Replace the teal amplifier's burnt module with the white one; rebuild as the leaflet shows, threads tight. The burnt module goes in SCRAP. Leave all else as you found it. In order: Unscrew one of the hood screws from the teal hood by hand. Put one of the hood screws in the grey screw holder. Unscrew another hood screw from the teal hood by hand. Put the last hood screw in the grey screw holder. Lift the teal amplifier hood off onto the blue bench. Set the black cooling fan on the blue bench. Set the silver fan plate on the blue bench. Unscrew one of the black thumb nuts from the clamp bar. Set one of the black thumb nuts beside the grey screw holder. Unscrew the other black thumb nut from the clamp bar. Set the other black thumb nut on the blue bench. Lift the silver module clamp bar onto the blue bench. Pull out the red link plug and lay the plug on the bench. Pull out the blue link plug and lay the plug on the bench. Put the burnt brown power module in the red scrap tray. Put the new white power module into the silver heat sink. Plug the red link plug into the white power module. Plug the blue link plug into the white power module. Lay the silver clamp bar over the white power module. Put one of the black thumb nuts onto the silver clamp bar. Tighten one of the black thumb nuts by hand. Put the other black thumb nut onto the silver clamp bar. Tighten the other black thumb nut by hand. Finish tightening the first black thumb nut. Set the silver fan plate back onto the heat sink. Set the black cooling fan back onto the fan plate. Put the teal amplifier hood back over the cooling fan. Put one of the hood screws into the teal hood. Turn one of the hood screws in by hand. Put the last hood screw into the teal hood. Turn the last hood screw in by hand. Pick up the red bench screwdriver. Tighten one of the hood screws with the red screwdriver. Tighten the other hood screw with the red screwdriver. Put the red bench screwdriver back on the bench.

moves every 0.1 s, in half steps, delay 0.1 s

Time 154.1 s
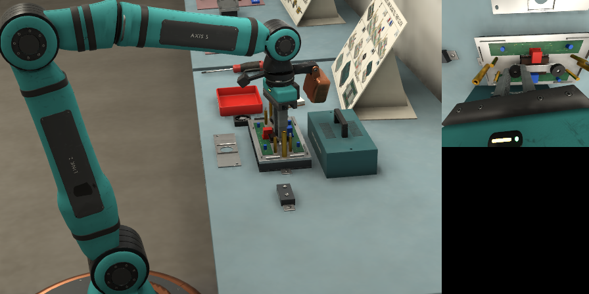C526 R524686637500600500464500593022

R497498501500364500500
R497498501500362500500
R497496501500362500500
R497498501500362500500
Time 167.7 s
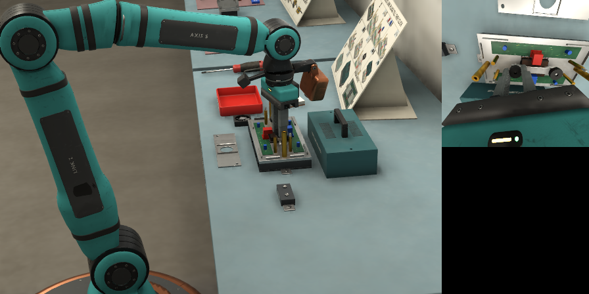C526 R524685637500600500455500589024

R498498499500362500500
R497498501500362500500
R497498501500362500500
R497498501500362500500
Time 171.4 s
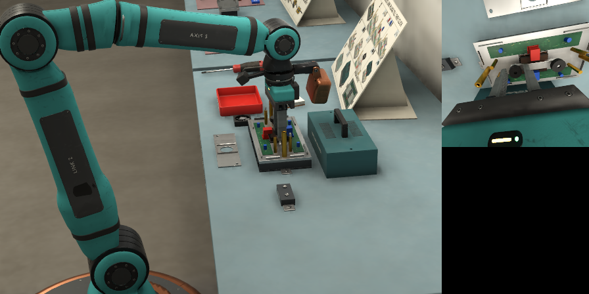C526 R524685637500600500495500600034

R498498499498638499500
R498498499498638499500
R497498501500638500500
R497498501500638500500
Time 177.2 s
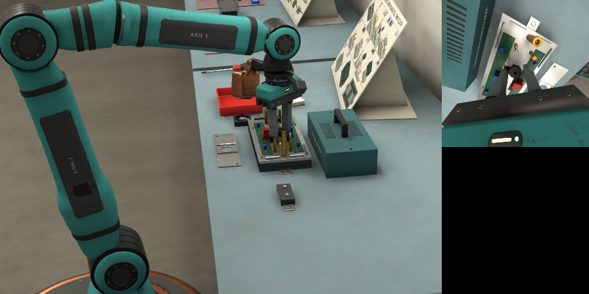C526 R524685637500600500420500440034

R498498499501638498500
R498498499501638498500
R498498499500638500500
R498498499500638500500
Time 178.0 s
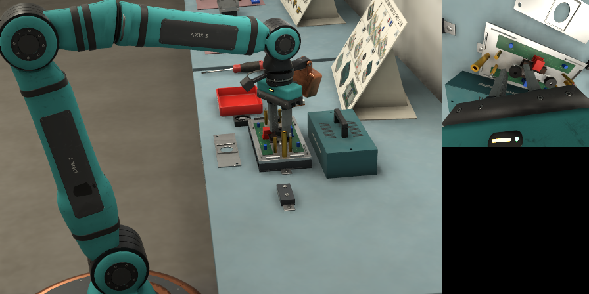C526 R524685637500600500447500585034

R498498499500636500500
R498498499500638500500
R498498499500638500500
R498498499498638499500
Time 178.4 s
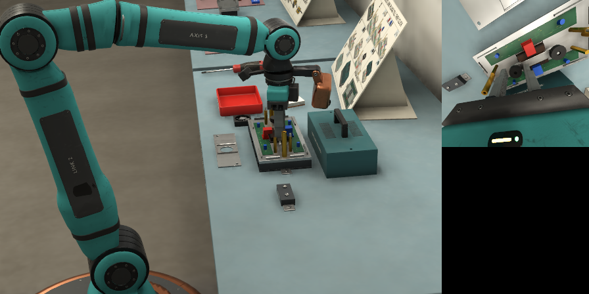C526 R524685637500600501527499596034

R497498501498638499500
R497498501500638500500
R497498501500638500500
R498498499500638500500
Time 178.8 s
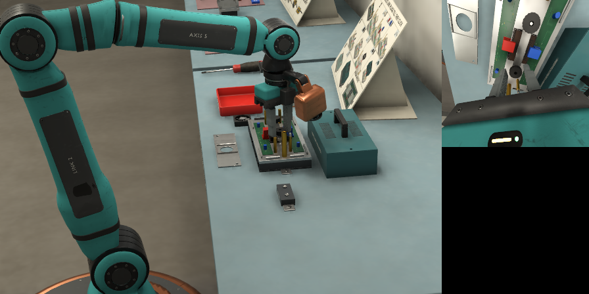C526 R523685637500600500589500545034

R500498500500638500500
R500498500500638500500
R498498499500630500500
R498498499500590500500
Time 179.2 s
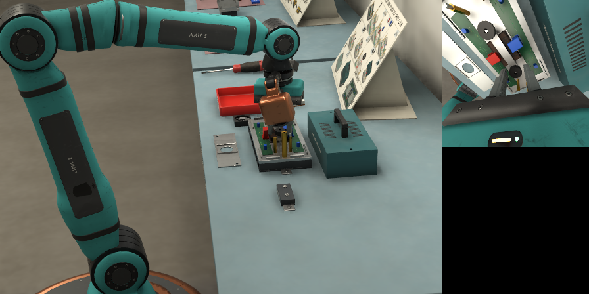C526 R524685637501600500594500465034

R498498499500546500500
hold
hold
hold
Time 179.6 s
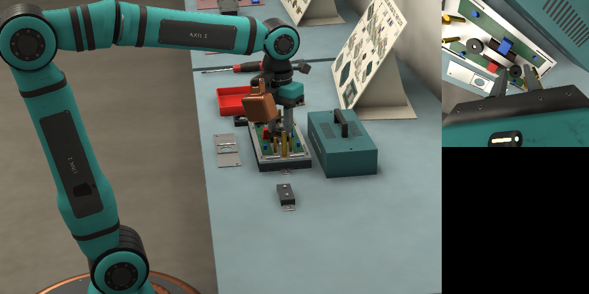C526 R524685637500600500579500439034

R498498499500500500466
hold
hold
hold
R498498499500474500500
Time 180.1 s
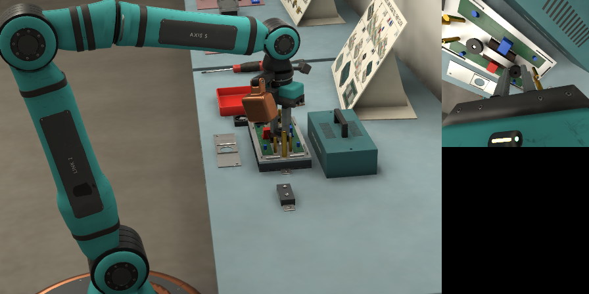C526 R524685637500600500579500439023

R498498499500432500500
R498498499500390500500
R498498499500368500500
R498498499500362500500
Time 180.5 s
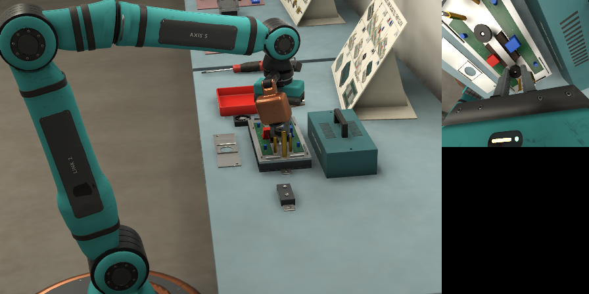C526 R524685637500600500597500476023

R498498499500362500500
R498498499500362500500
R498498499500362500500
R498498499500362500500
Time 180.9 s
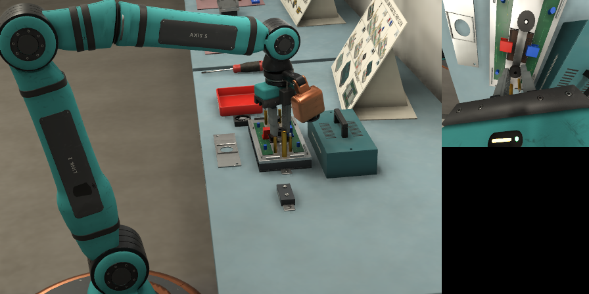C526 R524685637500600500583500556023

R498498499500364500500
R498498499500364500500
R498498499498362499500
R498498499498362499500
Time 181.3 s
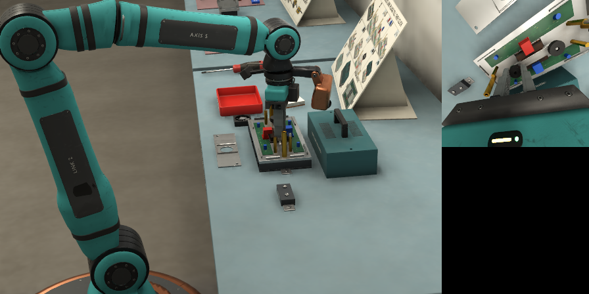C526 R524685637500600500516500599023

R498498499500362500500
R498498499500362500500
R498498499500362500500
R498498499500362500500
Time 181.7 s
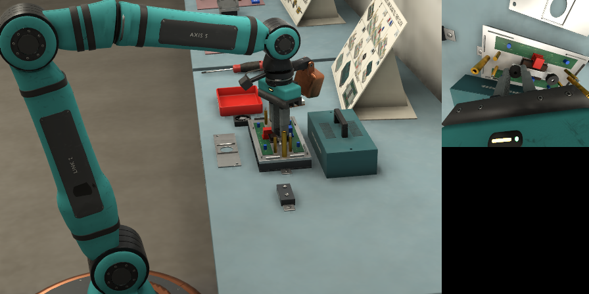C526 R524685637500600500438500578023

R498498499500362500500
R498498499500362500500
R498498499500362500500
R498498499500362500500
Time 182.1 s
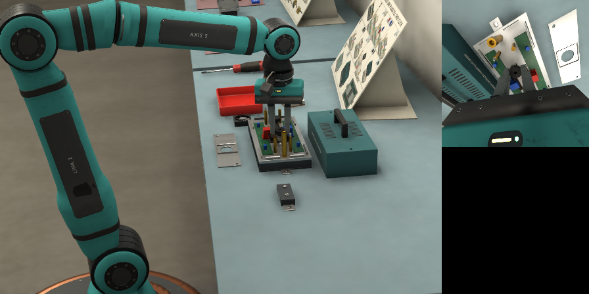C526 R524685637500600500400500507023

R498498499500362500500
R498498499500362500500
R498498499500362500500
R498498499500362500500
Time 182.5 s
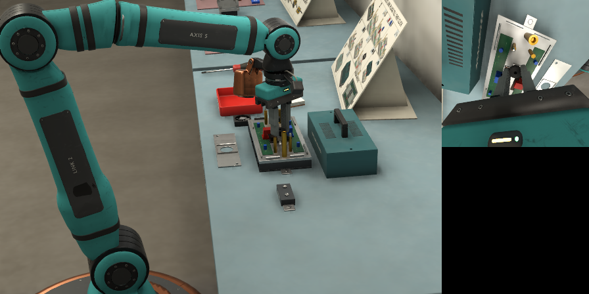C526 R524685637500600500427500431023

R498498499498362499500
R498496499498388499500
R498492499498432499500
hold
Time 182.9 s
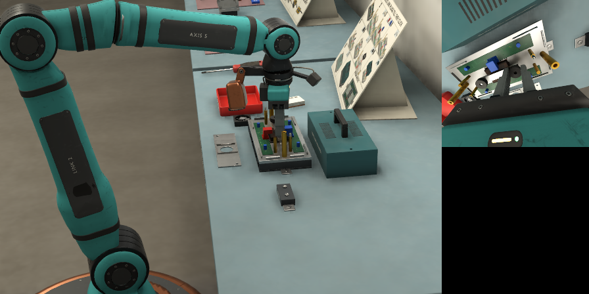C526 R524685637500600500495500400023

R497494501500494500500
hold
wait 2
R498474499
R500452496
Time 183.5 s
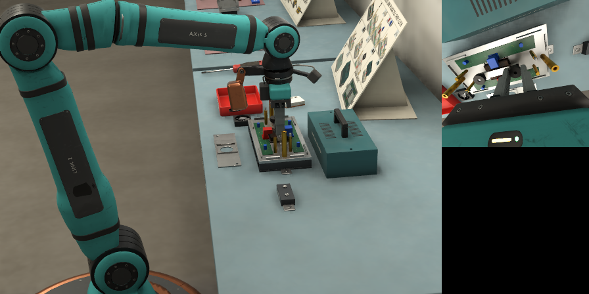C526 R524684637500600500501500400023

R504436482500502500500
R511442465500510500500
R515460456500544500500
R514478454500582500500
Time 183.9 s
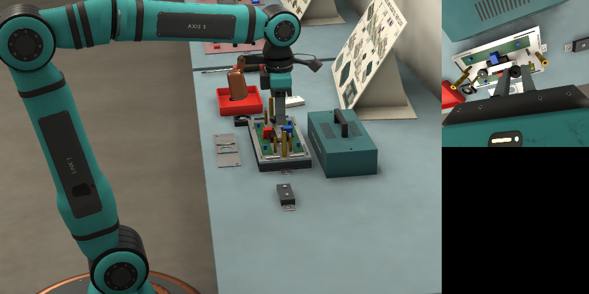C526 R524676635500600500499500400023

R515490452500614500500
R515494446500628500500
R519498436500632500500
R522500431500632500500
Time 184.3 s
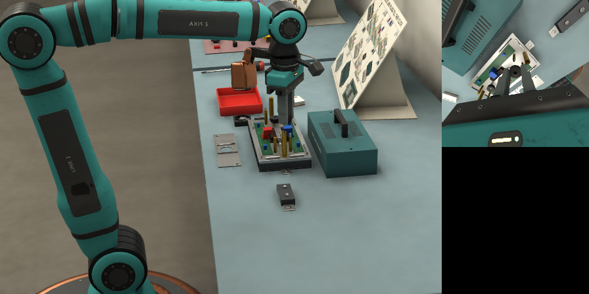C526 R527673627500600500445500416023

R522502426498632499500
R522502425498632499500
R523502423498632499500
R524502425498632499500
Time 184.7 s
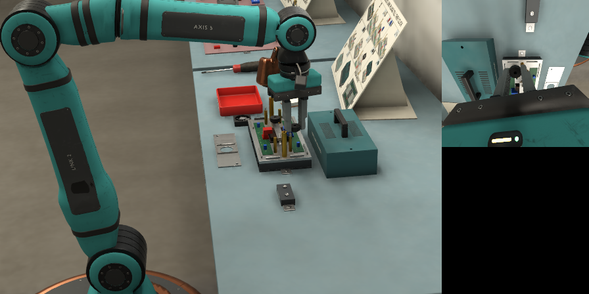C526 R531673615500600500402500481023

R523502429498632499500
R520504435498632499500
R517506442499630497500
R516510448499624497500
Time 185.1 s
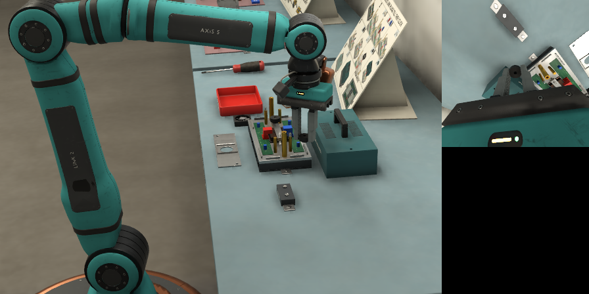C526 R535674602499600500418499557023

R515518450499594497500
R515530452500560500500
R510550463500528500500
R504570480
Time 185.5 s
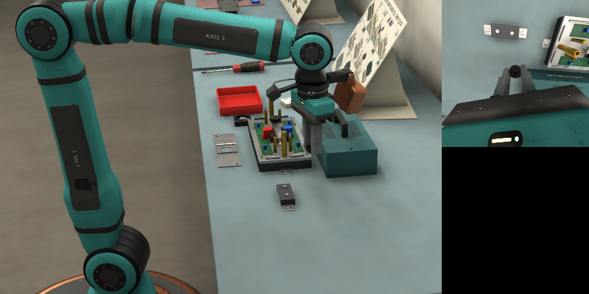C526 R538677593500600500465500594023

R499582493498502499500
R497584501
R497572501
R497556501
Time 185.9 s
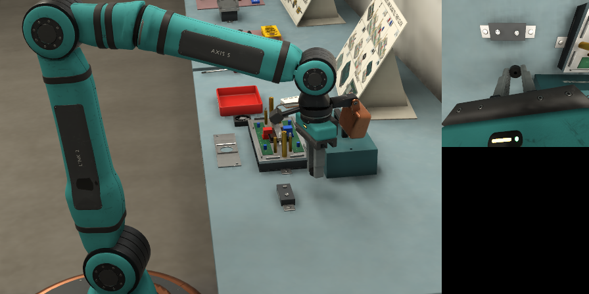C526 R539690590500600500470500595023

R498534499
R497518501
hold
hold
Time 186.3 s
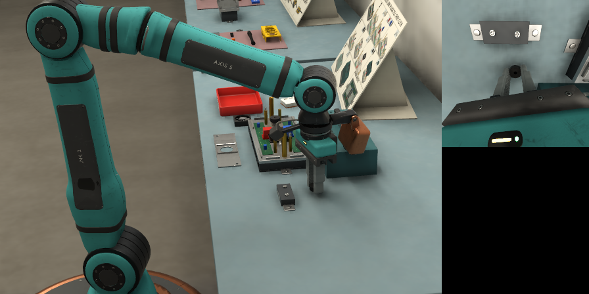C526 R539699590500600500470500595023

hold
R498498499500500500511
hold
hold
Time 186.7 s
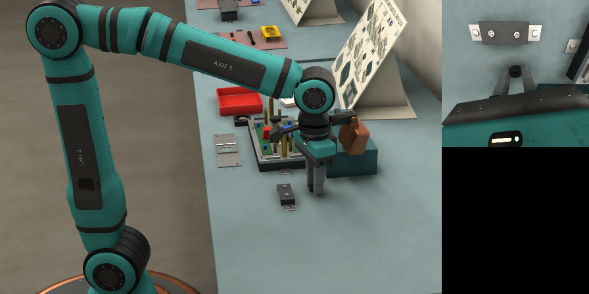C526 R539699590500600500470500595034

hold
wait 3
R497476501
R497452501
R499426502
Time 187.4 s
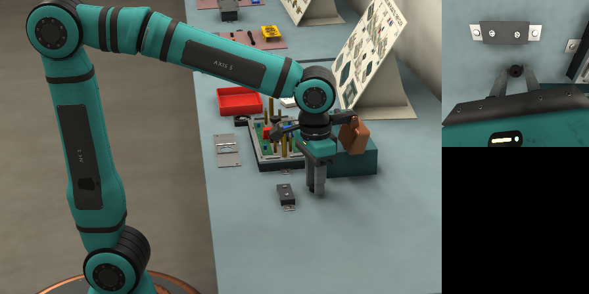C526 R539697590500600500470500595034

R498416504
R495418515
R492424529500506500500
R487442545500530500500
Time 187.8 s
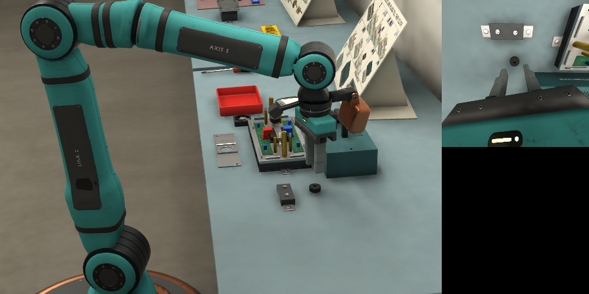C526 R539684592500600500470500595034

R482458555500560500500
R480472565500590500500
R478478574500606500500
R477482582500614500500
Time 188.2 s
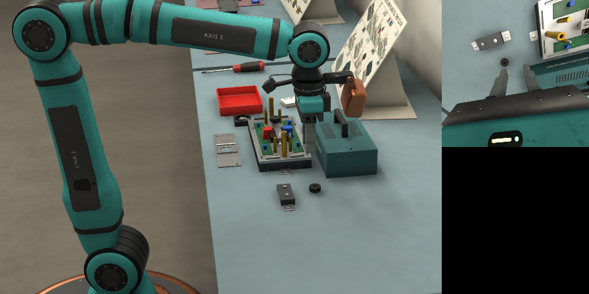C526 R536677601500600499506501600034

R476484588501616498500
R474486593503614499500
R473488595503614499500
R473488595502612501500
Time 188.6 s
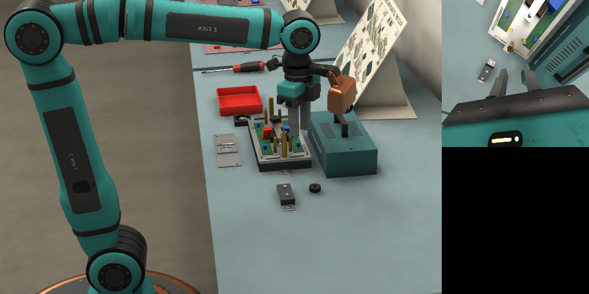C526 R533675616500600500568500574034

R473488595502612501500
R474488593500610500500
R474490593500610500500
R475490592502612501500
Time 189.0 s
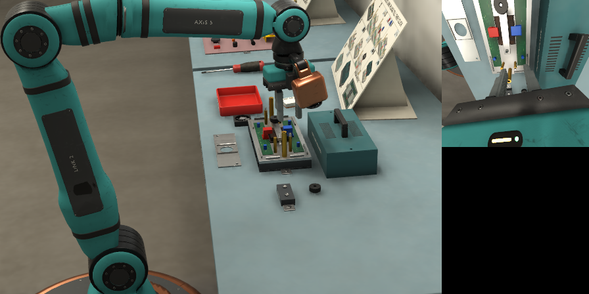C526 R528673633500600499599500516034

R477492586502614501500
R479496578503616499500
R481502573502608501500
R481510568502588501500
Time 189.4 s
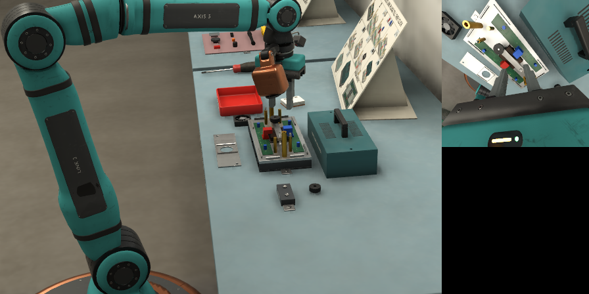C526 R525672648501600499586499450034

R484520561502560501500
R488528543
R491530525
R495522511502502501500
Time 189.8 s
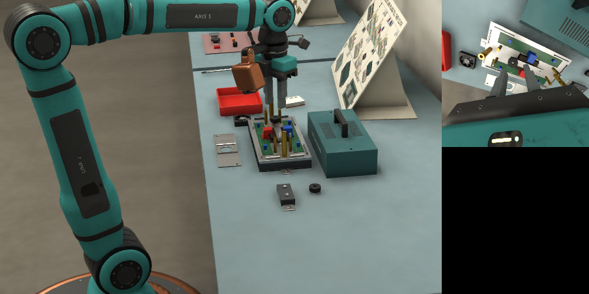C526 R522676657500600499564499423034

R498514505
hold
hold
hold
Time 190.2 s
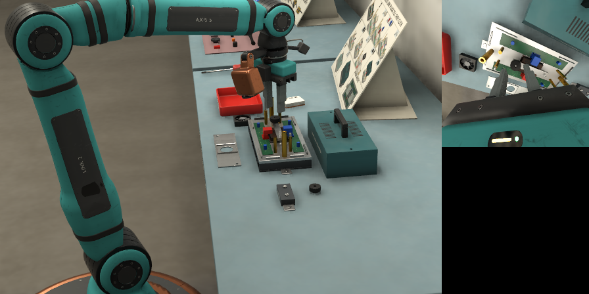C526 R522678659500600500564500423034

R499514497
R499530497
R499538497
R498534499
R498522499
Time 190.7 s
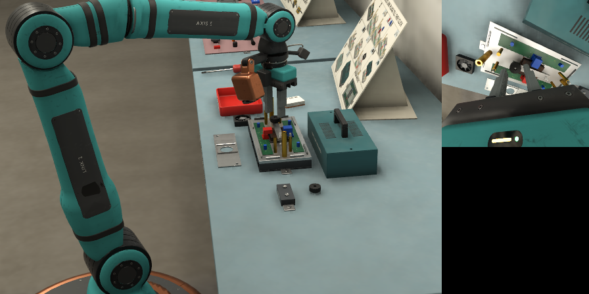C526 R522682658500600500564500423034

R498512499
R498504499
hold
R498500499500500500466
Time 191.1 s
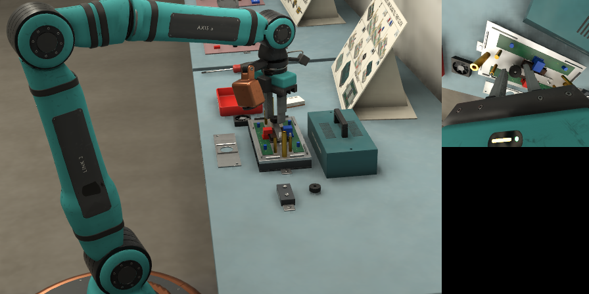C526 R522686658500600500564500423034

hold
hold
hold
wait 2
R498498499500454500500
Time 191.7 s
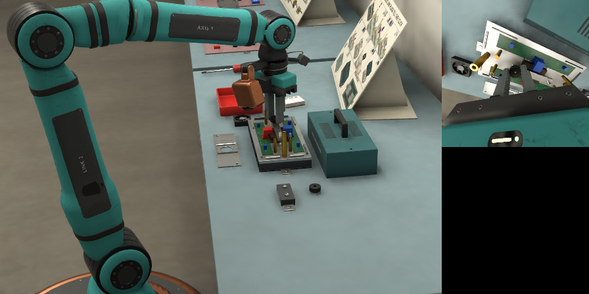C526 R522686658500600500564500423023

R498498499500408500500
R498498499500370500500
R498498499500362500500
R498498499500362500500
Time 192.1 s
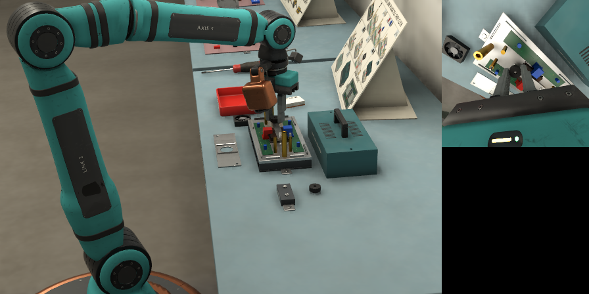C526 R522686658500600500590500456023

R498498499500362500500
R498498499500362500500
R498498499500362500500
R498498499500362500500
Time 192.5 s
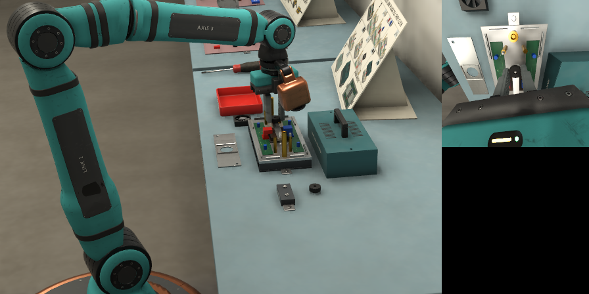C526 R522686658500600500593500536023

R498498499500362500500
R498498499500362500500
R498498499500364500500
R498498499500364500500
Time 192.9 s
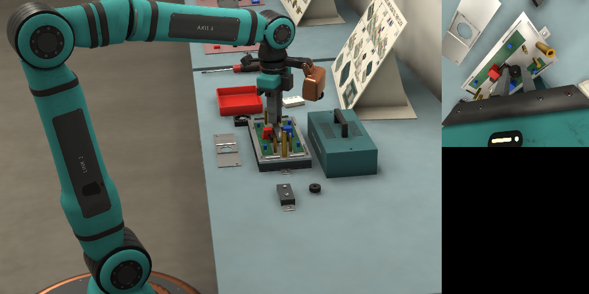C526 R522686658500600500536500593023

R498498499500364500500
R498498499500362500500
R498498499500362500500
R498498499500362500500
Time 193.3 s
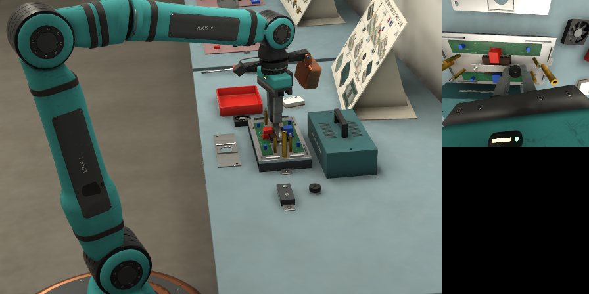C526 R522686658500600500457500590023

R498498499500362500500
R498498499500362500500
R498498499500362500500
R498498499500362500500
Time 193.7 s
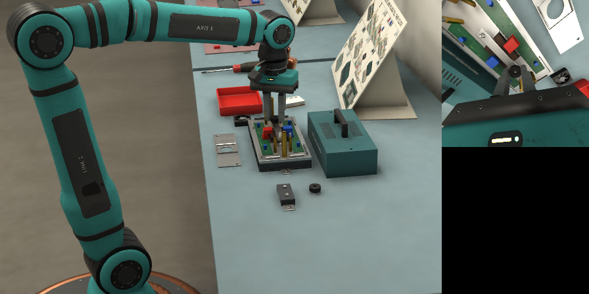C526 R522686658500600500404500529023

R498498499500362500500
R498498499500364500500
R498498499500364500500
R498498499500362500500
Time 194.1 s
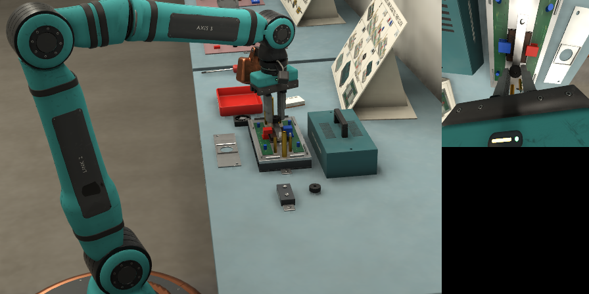C526 R522686658500600500414500449023

R498498499500362500500
R498498499500362500500
R498498499500370500500
R498498499500408500500
